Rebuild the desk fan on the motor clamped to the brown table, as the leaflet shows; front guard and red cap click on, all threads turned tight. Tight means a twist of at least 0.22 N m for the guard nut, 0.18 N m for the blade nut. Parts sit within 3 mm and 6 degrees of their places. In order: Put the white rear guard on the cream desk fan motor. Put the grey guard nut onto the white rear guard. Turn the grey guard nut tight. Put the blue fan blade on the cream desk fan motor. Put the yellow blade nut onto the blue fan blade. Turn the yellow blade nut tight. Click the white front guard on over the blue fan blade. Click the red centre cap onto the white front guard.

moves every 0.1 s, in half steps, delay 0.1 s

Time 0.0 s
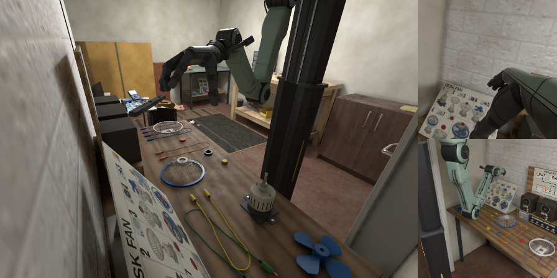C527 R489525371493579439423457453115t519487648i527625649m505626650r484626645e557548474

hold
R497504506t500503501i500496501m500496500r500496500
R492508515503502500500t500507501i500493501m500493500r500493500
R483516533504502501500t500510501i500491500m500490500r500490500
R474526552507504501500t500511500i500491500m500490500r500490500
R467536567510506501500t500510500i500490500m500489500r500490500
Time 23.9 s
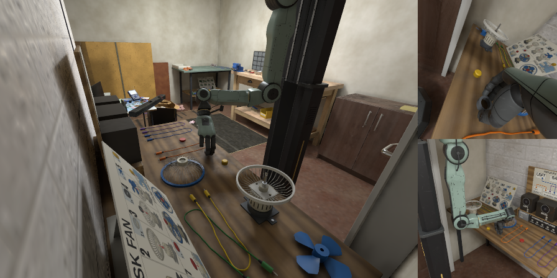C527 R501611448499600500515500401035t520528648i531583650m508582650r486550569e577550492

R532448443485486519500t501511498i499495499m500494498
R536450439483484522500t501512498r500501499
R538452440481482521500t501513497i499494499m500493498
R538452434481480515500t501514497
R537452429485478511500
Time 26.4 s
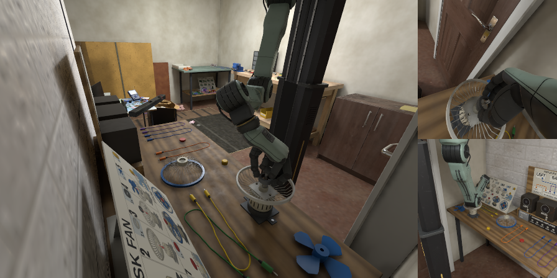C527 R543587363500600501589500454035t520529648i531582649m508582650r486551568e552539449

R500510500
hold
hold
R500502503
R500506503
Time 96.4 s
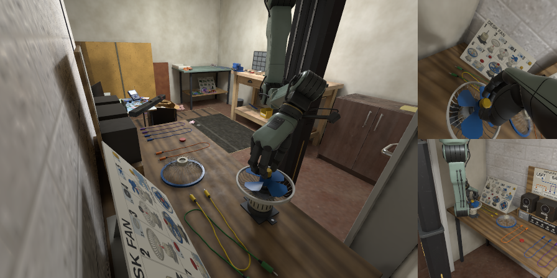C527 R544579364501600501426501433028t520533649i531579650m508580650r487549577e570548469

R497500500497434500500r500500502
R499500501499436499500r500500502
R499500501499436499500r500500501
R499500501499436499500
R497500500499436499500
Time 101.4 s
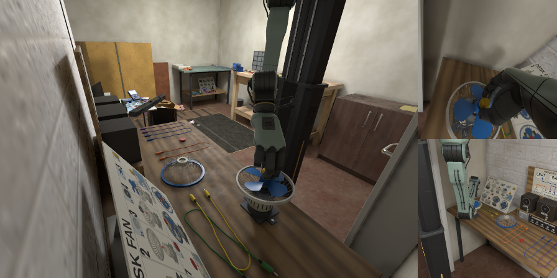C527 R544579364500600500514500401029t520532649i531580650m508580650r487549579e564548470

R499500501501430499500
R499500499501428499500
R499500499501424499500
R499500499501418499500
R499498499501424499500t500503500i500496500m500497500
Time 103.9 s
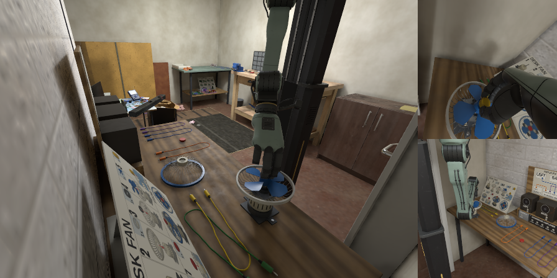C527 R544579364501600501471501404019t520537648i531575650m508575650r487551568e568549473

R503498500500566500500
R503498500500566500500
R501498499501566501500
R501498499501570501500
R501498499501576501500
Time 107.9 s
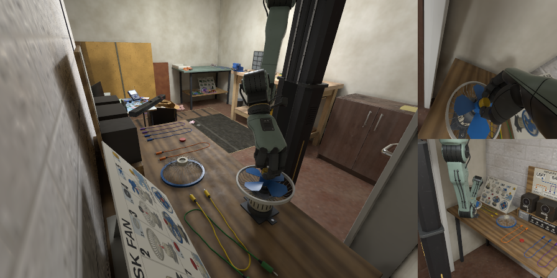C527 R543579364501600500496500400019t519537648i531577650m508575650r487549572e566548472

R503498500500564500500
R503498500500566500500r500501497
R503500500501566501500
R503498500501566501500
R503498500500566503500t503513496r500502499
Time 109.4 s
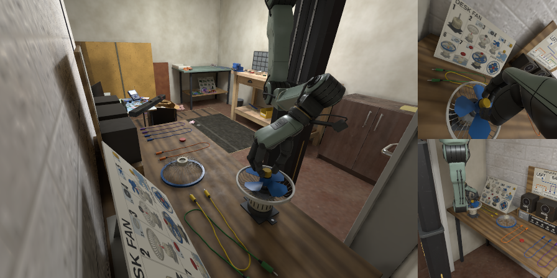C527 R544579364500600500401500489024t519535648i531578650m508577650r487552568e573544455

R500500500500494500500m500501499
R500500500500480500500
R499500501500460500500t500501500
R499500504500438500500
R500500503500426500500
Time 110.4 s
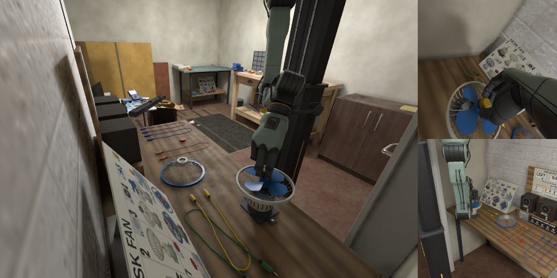C527 R544579364500600500453500412025t519535648i531579650m508578649r487552568e569549473

R499500501499436499500
R497500500499436499500
R497500500500436500500
R497500500500436500500
R499500499500436497500
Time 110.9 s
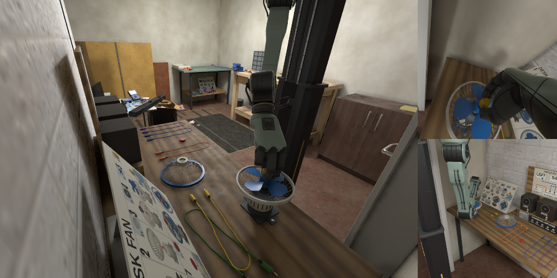C527 R544579364500600500520500402025t519535648i531579650m508578649r487552568e564548470

R499500501501432499500
R497500500500428500500
R499500499501424499500
R499500499501420499500
R499500499501422499500t500501500i500497500m500501500r500496512
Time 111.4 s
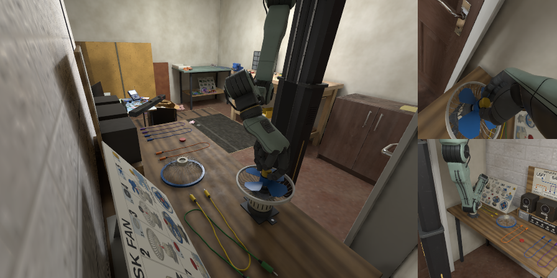C527 R543579364500600499580500439025t519535648i531579650m508578649r487552568e554542455

R500500500501442499500t500504500i500495500
R500498500501470499500i500495500
R499498501501500501500t500501500i500499499
R500500503501530501500t501506498i499497498m500497499r500501499
R500500503500558500500t501511497i499494498m499494498r500500496
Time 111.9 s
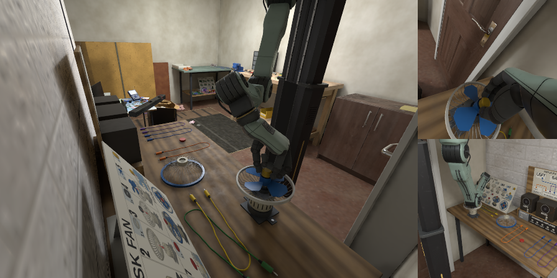C527 R543579364500600500585500448023t519536648i531577650m508578649r487548579e552540451

R501500501500578500500t502512496i499493498
R501500501500582500500t502512496i499492498m500495498r500500496
R501498501500576500500t502512497m500495499r500500497
R501498501499574501500r500500497
R503498500499570501500r500501497
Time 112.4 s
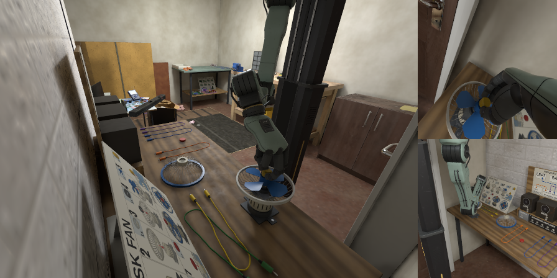C527 R543579364501600501522500402020t519538648i531576650m508576649r487548573e562547467

R501498501499566501500
R501500501499564501500r500501497
R503500500500564500500
R501498499501564501500m500495498r500501497
R501498499501564501500
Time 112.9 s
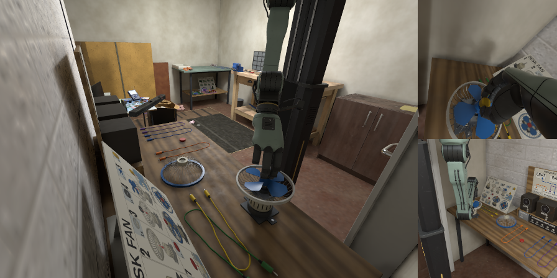C527 R544579364501600500467501406020t519537648i531576650m508576649r487550569e568549473

R501498499500564503500
R501498499500564503500r500501499
R501498499501566501500
R501498499500570500500
R500500497501574501500
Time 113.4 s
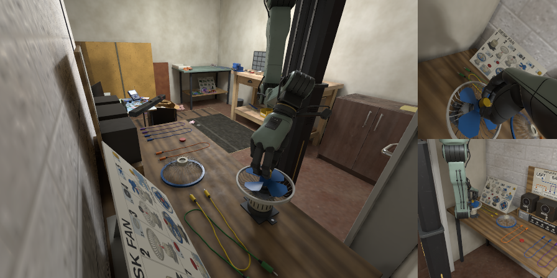C527 R544579364501600499417500444020t519537648i531576650m508576649r487551567e571548467

R500498497503574500500t502510497i499494498m500496498
R500498497503560500500t501504499i499498500m500499500
R500498497501540501500t500499500i500501500m500501500
R500498500501510501500
R500500500503480500500t501500500i500501500m500501500
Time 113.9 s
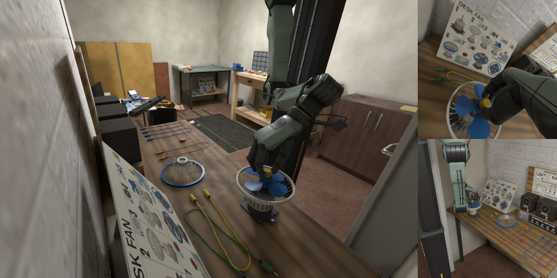C527 R544579364500600500402500482023t518535648i531577650m508577649r487551567e573544456

R500500500501452499500t501500500i500502500m500501500
R499500501500432500500t501499500m500502500
R499500504500424500500
R500500503499428499500m500501500
R499500501499432499500m500499500
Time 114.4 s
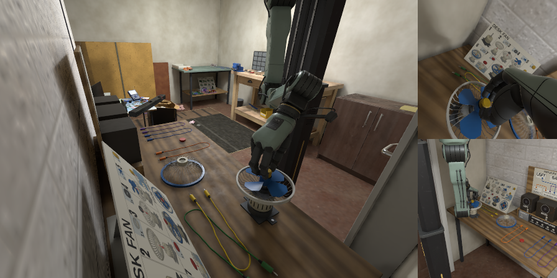C527 R544579364500600501431501427026t519534648i531579650m508579649r487551567e570548469

R499500501497432500500t500499500m500499500r500498505
R499502501499434499500m500500501r500499506
R499500501499436499500m500501500r500499506
R499500501499436499500m500501500r500499507
R499500501499436499500i499501500r500499506
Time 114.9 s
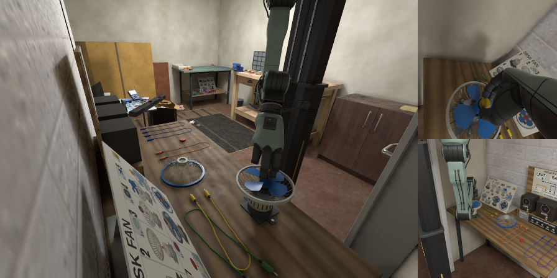C527 R544579364500600500487500401027t519533648i531579650m508579650r487549576e567549473

R497500500499436499500
R497500500500436500500r500500502
R499500499500432500500
R499500499501428499500
R499500499501426499500
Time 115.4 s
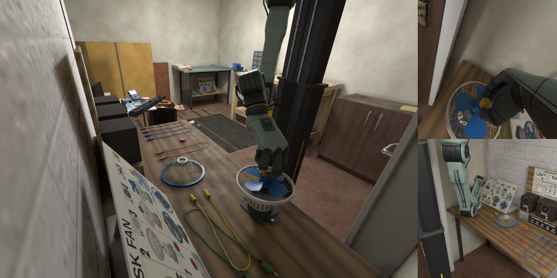C527 R543579364499600500544500410027t519533648i530580650m508579650r487549579e560546464

R499500499501422499500
R499500499501418499500
R499498499501430499500t500503500i500497500m500497500
R500498500501452499500t500504500i500496500m500496500
R500498500501474499500t500504500i500496500m500495500
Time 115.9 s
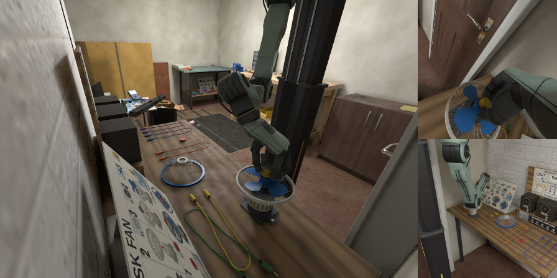C527 R543579364500600499590500457023t519535649i530578650m508577650r487549579e551539449

R499500501501490499500t500499500i500501500m500495500
R500500503t500503499i500498499m500499499
Rt501509498i500495499m500498499r500500497
Rt502514496i499492498m500495497
R499500501500508500500t502514496r500500496
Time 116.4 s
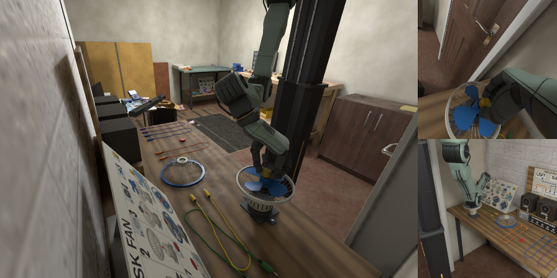C527 R543579364501600500591499459021t519537648i531577650m508576650r487549577e550538447

R501500501500520500500t501508498i499495499m500496498r500500497
R501500501501544501500t501508498r500500497
R501500501501568501500t502509498r500500497
R501500501500580500500t502512497i499494498m500494498r500501497
R501500501499580501500i499493498r500501497
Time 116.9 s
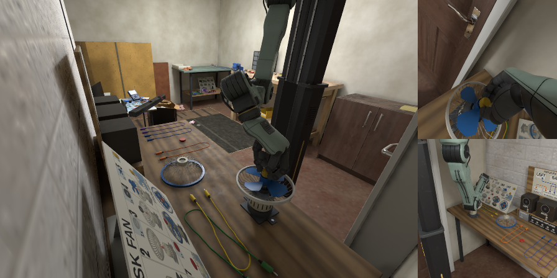C527 R543580364501600501555500417020t519537648i531577650m508576649r487550572e556544459

R501500501499576501500r500501497
R501500501499572501500r500501497
R501500501499568501500
R501498501499564501500t503512497r500501498
R501498499499564501500
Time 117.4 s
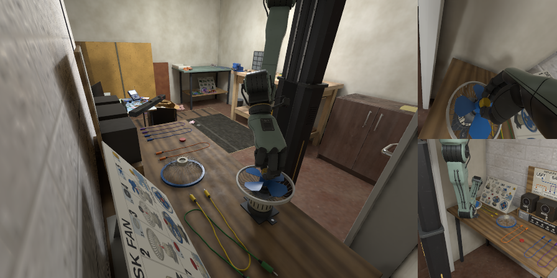C527 R544579364501600500499500400020t518537648i531577650m508576649r487551568e566548472

R501500499500564500500
R503500500500564500500
R501500499501564501500
R501498499501564501500
R501498499500566503500
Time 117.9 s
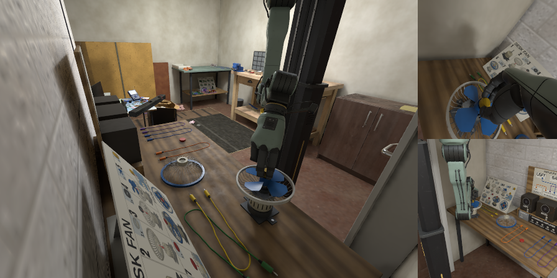C527 R544580364501600500436501423020t519537648i531576650m508575649r487551567e570549472

R501500499501566501500
R501500499501570501500
R501500499501576501500
R500498497501572501500t502508498i499496499m500497499
R500498497503554500500t500501500i500499500m500499500
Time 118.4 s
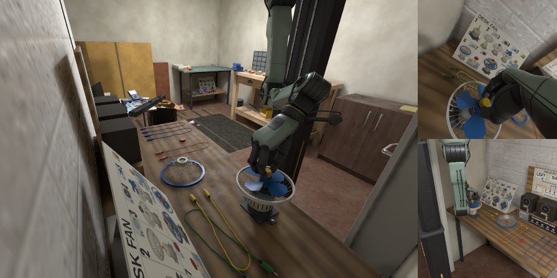C527 R544580364500600499402500479020t519537648i531576650m508576650r487551567e572545460

R500498497503528500500t500499500i500501500m500501500
R500498500503496500500
R500500500501468501500t501500500i500502500m500501500
R500500500500444500500t501499500m500501500
R500500503499428499500i500502500m500502500
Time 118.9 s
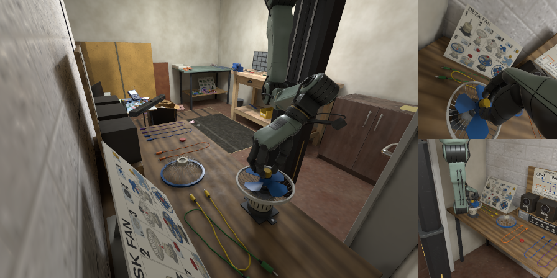C527 R544579364500600501410501456025t519534649i531578650m508578650r487551567e572546461

R499500504499424499500i500501500
R499500501500430500500
R499500501500432500500t500499500r500498504
R499502501499434499500r500497507
R497500500499436499500m500501500r500497508
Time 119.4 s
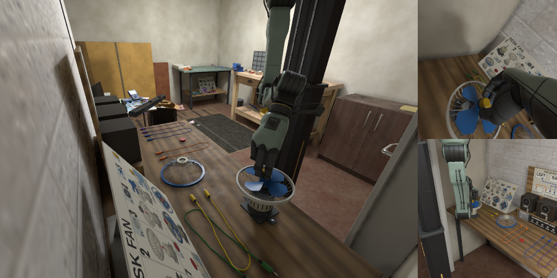C527 R544580364500600501456501410027t519533649i531579650m508579650r487549573e569549473

R499500501499436499500r500499507
R499500501499436499500r500500505
R499500501499436499500
R499500499499436499500
R499500499500436497500r500500501
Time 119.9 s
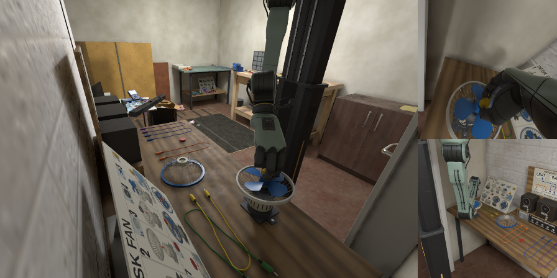C527 R544579364500600500517500401027t519533649i531579650m508580650r487548579e565548471

R497502500501432499500
R497500500501428499500
R499500499501424499500
R499500499501420499500
R499498499501420499500t500502500i500499500m500498500
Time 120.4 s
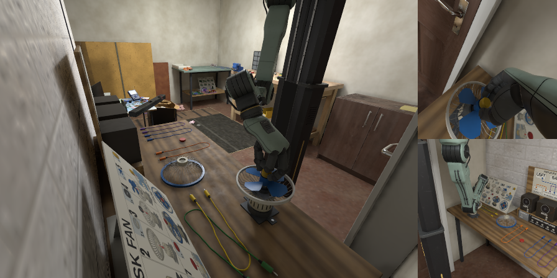C527 R543580364500600500578500437027t519533649i531579650m508580650r487548580e555542456

R499498499501438499500t500505500i500495500m500495500
R500498500501462499500
R501498501501494499500t500504500i499500500m500495500
R500498503501524499500i499498499m500499499
R500500503501552501500t501509497i499495498m500497498r500501498
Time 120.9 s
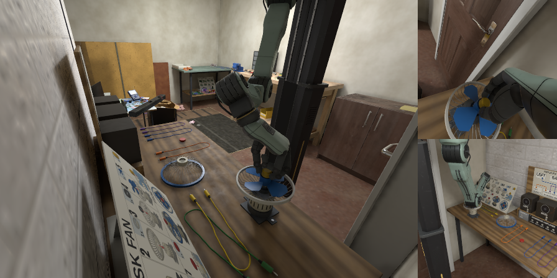C527 R543579364501600500586499449022t519536649i530578650m508576650r487548580e552539450

R500500503501574501500t502514496i499492498m500494497r500500496
R500500503500582500500
R501500501500580500500t502513496i499492498m499493497r500500497
R501498501499576501500r500500497
R501498501499570501500t503513496r500500497
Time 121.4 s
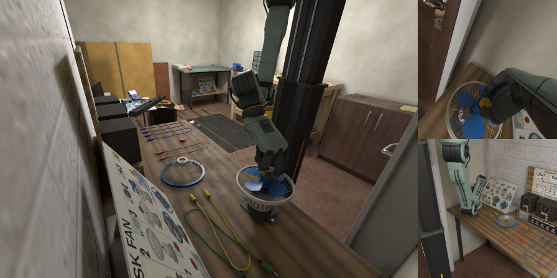C527 R543580364501600501525500403019t518538648i531576650m508576649r487548574e561547466

R501498501499566501500r500501497
R503498500499566501500r500501497
R503498500499566501500
R503498500500564500500m500494498r500501497
R503498500501564501500
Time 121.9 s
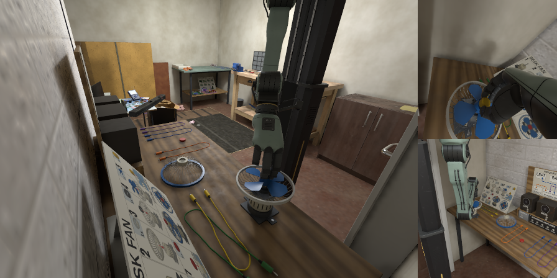C527 R544580364501600500464501407019t519538648i531576650m508575649r487550569e568549474

R501498499500564503500
R501498499500566503500r500501498
R501498499500566500500
R501498499500568500500
R503498497501574501500
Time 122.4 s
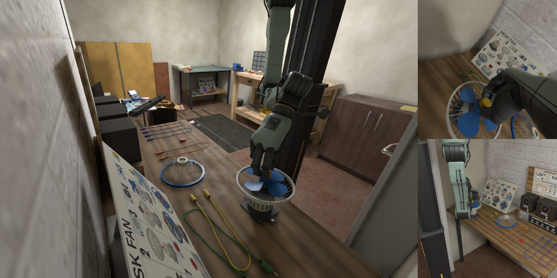C527 R544580364501600499415500447019t519537648i531576650m508575649r487551567e571548468

R503498497501578501500t502513496i499494498m500495498r500501500
R500498497501566501500t501506498i500497499m500498499
R500498497503546500500t501500500i500501500m500501500r500499500
R501496499503526500500t501500500r500499500
Rt501500500i500501500
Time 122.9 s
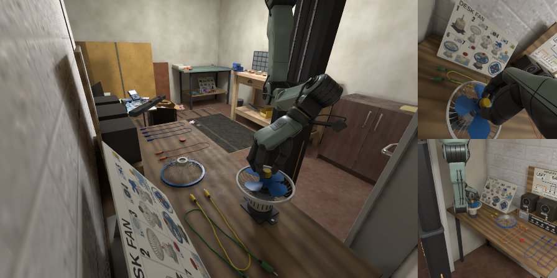C527 R544580364500600500401500488022t518536648i531577650m508577649r487551567e573544455

Rt501500500i500501500m500501500
Rt501498500i500502500m500502500
hold
R500500500500490500500
R500502500500476500500r500499505
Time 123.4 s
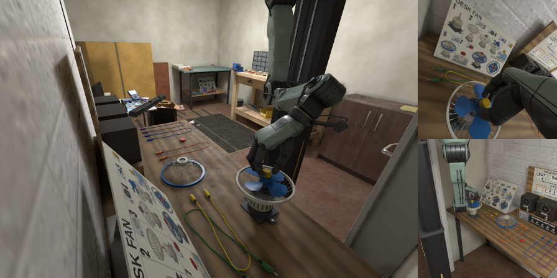C527 R544580364500600500401500483026t519534648i531579650m508579650r487551567e573544455

R499502501499456499500t500499500r500499506
R497500503499436499500m500501500r500500508
R497500503500426500500r500499507
R499500501499426501500r500499506
R499500501497432500500
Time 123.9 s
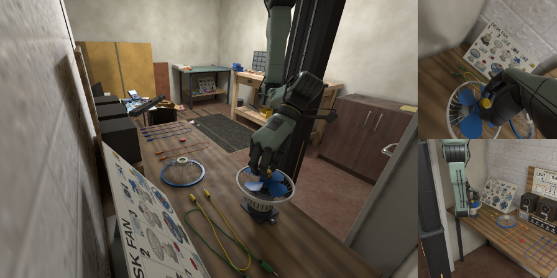C527 R544580364500600501425501434028t519533648i531579650m508580650r487549578e571548469

R499500501499434499500
R499500501499434499500
R499498501499436499500
R499500501499436499500
R497500500499436499500
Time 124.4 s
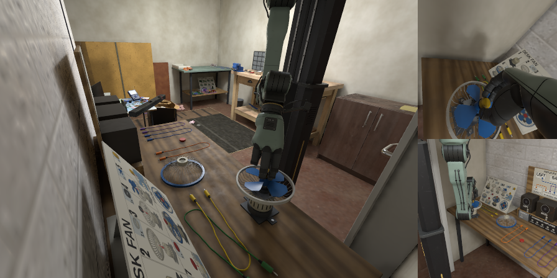C527 R544580364500600501479501402028t519533648i531579650m508580650r487549579e567549473

R497500500499436499500
R497500500499436499500
R499500499500434497500
R500500500501432499500
R499500499501428499500
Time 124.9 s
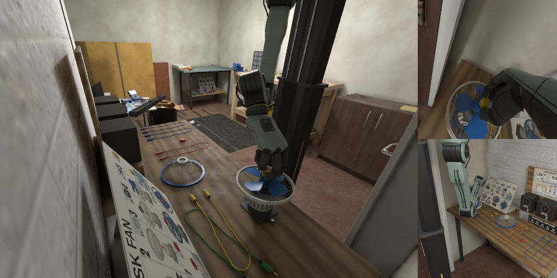C527 R544580364500600500541500409028t519533648i531579650m508580650r487549579e561546465

R497500500501422499500
R497500500501418499500
R499500499501426499500t500502500i500497500m500497500
R499498499501448499500t500504500i500495500m500496500
R500498500501476499500m500496500
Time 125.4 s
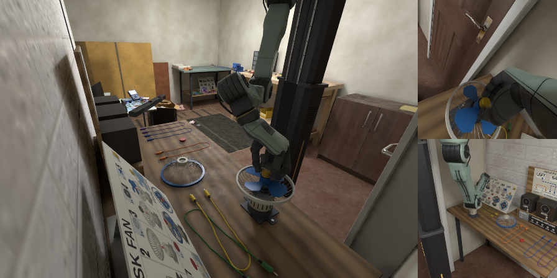C527 R543580364500600500589499454024t519535648i531578650m508577650r487549579e551539449

R501498501501506499500t500504500i499501500m500499500
R500500503501536501500t500501500i499498500
R500500503501564501500t501507498i499495499m500497499r500500498
R502500504500580500500t502511497i499491498m500494498r500500496
R501500501500580500500t502513496i499491497m500493497
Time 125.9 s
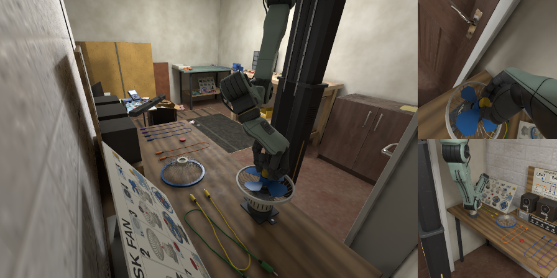C527 R543580364500600501564500423020t519537648i531577650m508576650r487549577e556544459

R501500501500576500500r500500497
R501498501499572501500t503513497m500493498r500500497
R501498501499568501500r500500497
R501498501499566501500r500501497
R501498501499564501500r500501497
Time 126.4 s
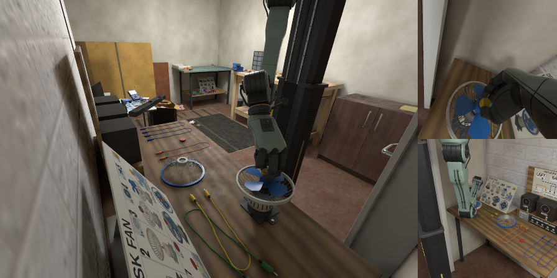C527 R544580364501600501501500400019t519538648i531576650m508575650r487549572e565548471

R503498500499564501500
R501498499501564501500i498492498r500501497
R501498499501564501500
R501498499499566501500
R501500499499566501500r500501499
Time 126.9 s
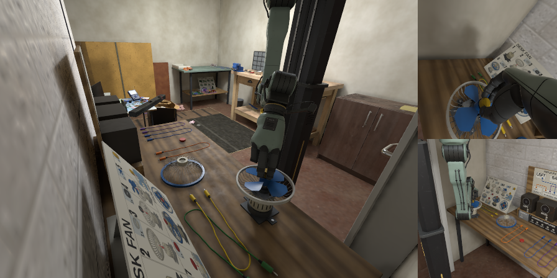C527 R544580364501600500438500422019t519537648i531575650m508575650r487551568e569549473

R501498499501566501500
R501498499503570500500
R501500499501576501500
R501498499501574501500t502510497i499495498m500495498
R501498499501556501500t501503500i500499500m500499500
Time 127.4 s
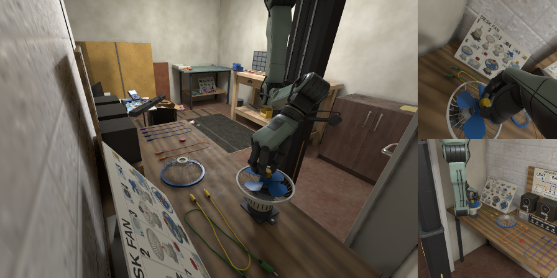C527 R544580364500600499403500477020t519537648i531576650m508575650r487552568e572545460

R500498497503534500500t500499500i500501500m500501500
R500498500501504499500
R500500500500474500500t501500500i500501500m500501500
R499500501500446500500t501499500i500501500
R500500503500428500500t500497500i500503500m500503500
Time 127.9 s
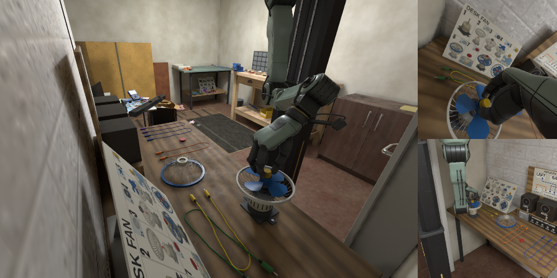C527 R544580364501600500406501465024t519535649i531577650m508577650r487552568e572546461

R500500503500426500500
R499500501500430500500
R499500501499432499500r500498504
R499500501499434499500r500499506
R499500501499434499500r500499506
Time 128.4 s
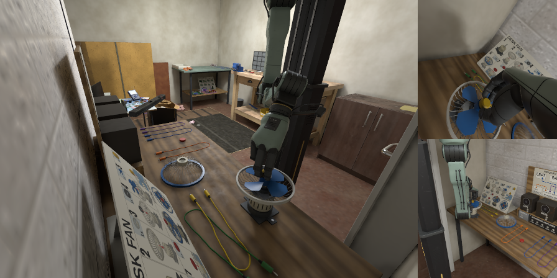C527 R544580364500600501449501414029t519532649i531580650m508580650r487550571e569549472

R499500501499436499500r500499507
R497502500499436499500
R497502500499436499500r500499504
R499500501499436499500r500499502
R500498500499436499500
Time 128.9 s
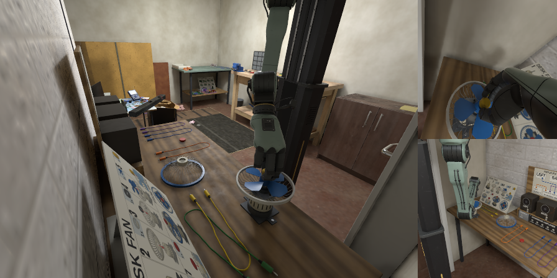C527 R544580364500600500514500401029t519532649i531580650m508580650r487548579e565548471

R499500499501432499500
R497500500501430499500
R497500500501426499500
R499500499501420499500
R499500499501418499500t500502500i500498500m500498500
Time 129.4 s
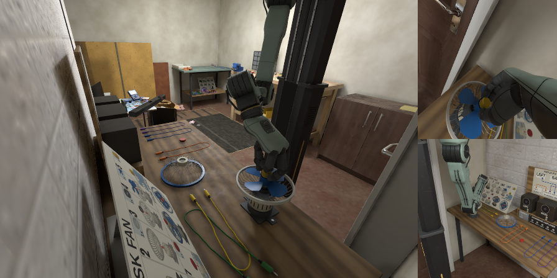C527 R543580364500600500576500435029t519532649i531580650m508580650r487548579e555543457

R499498499501434499500t500505500i500494500m500495500
R499498499501456499500t500506500m500494500
R500498500501476499500t500505500i500499500m500499500
Rt500501499i499497499m500498499
Rt501507498i499494498m500496498r500500499
